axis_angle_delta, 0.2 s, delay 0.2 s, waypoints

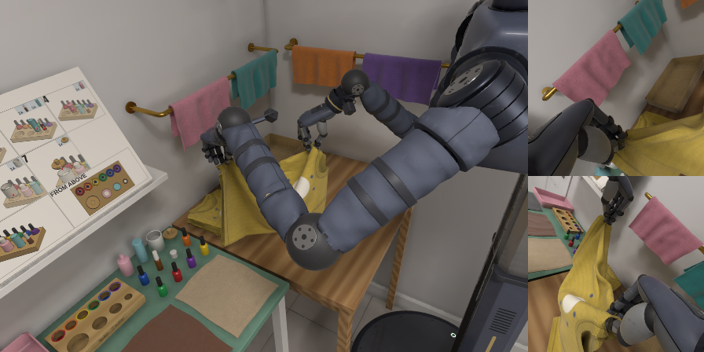R 457 -60 292, 8 3 -100, 94 34 8, 0, tips 16 33 123, 21 47 125, 4 44 124, -13 47 121, -28 49 109. L 620 135 338, 16 -13 -98, -80 57 -21, 0, tips 15 -39 124, 22 -50 126, 4 -48 125, -12 -47 122, -27 -49 110. Base. Camera 124 816 858, 40 -71 -58, -89 -44 -8

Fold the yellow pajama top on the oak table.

right position: -0.1 -0.5 0.0; rotation: 0.03 -0.18 -0.98 0.7; thumb: 0.5 3.8 -2.0; index: -0.4 -2.2 -1.2; middle: 0.1 -0.8 -0.5; ring: 0.0 0.0 0.0; little: 0.0 0.0 0.0
left position: 0.1 -0.6 0.0; rotation: -0.02 0.03 -1.00 0.4; thumb: 0.7 -3.9 -2.4; index: -0.5 2.6 -1.4; middle: 0.1 1.2 -0.8; ring: 0.0 0.0 0.0; little: 0.0 0.0 0.0
